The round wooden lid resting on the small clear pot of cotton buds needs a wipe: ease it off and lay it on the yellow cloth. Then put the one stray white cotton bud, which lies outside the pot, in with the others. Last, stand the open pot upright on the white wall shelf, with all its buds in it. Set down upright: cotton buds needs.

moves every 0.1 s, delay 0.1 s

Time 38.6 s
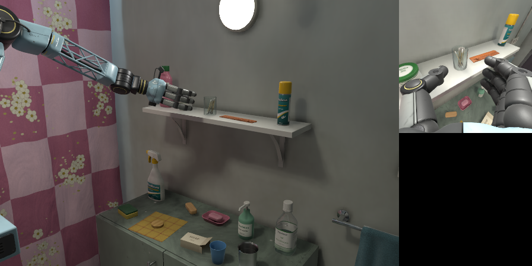C514 R485548604593529524525500403079t500448676i530550678m500550678r470550678e344480515

R492498493
hold
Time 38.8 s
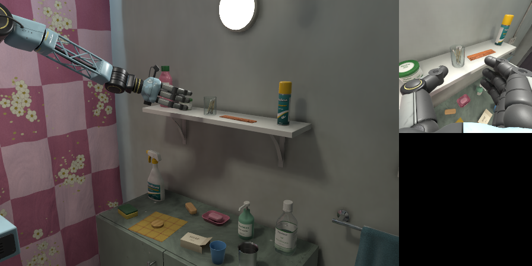C514 R482547601593529524525500403079t500448676i530550678m500550678r470550678e342478511

hold
hold
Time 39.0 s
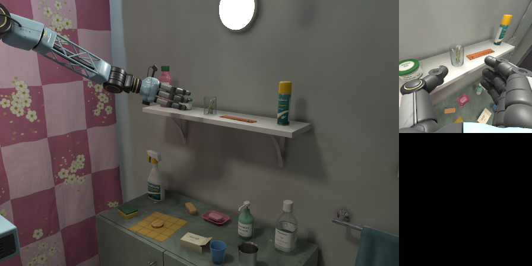C514 R481547600593529524525500403079t500448676i530550678m500550678r470550678e342477510

hold
hold
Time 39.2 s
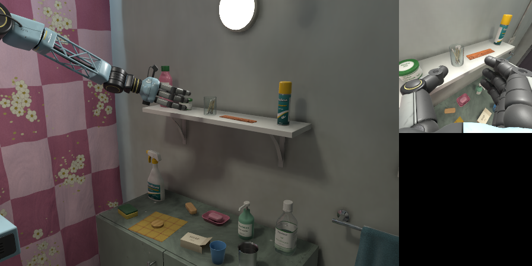C514 R481547600593529523524500403079t500448676i530550678m500550678r470550678e342477510

hold
hold
